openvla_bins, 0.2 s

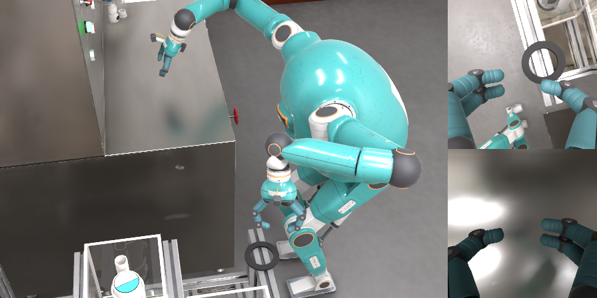R -228 -300 2134, -41 59 69, -2 -77 64, 46, tips 0 -32 130, 12 31 131, -12 31 131. L 144 213 1535, 3 94 33, -98 -4 19, 45, tips 0 32 129, 12 -30 131, -12 -31 131. Camera 1349, -1 -72 -69

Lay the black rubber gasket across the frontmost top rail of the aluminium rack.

128 128 128 128 128 128 93 128 128 128 128 128 128 128 128 128 130 108 132 128 128 128 91 128 128 128 128 128 128 128 128 128
